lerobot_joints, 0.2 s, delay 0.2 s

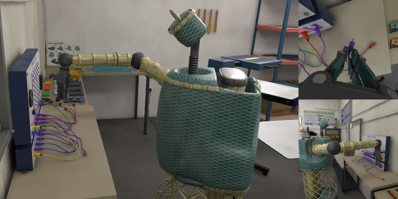R joints 105 50 79 89 -82 -85 47, 842 -323 133, 10 4 -99, -14 -99 -5, 12. Torso joints 551. Base. Camera 46 1353 694, 14 -95 -30, -99 -16 5
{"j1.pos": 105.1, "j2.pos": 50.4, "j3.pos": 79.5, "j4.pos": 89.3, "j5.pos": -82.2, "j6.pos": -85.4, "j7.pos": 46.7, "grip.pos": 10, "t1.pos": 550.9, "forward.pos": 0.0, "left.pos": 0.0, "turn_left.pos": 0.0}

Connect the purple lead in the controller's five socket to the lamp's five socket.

{"j1.pos": 107.4, "j2.pos": 48.4, "j3.pos": 83.2, "j4.pos": 95.0, "j5.pos": -77.8, "j6.pos": -86.0, "j7.pos": 43.6, "grip.pos": 0, "t1.pos": 550.9, "forward.pos": 0.0, "left.pos": 0.0, "turn_left.pos": 0.0}
